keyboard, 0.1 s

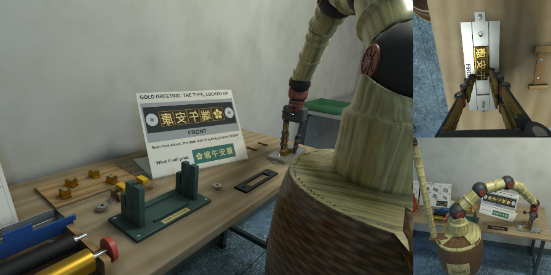R 383 390 1157, 0 100 -1, -76 0 65, 34. Base. Camera 1229, 2 30 95, 100 -6 0

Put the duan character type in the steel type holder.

> a1 r3
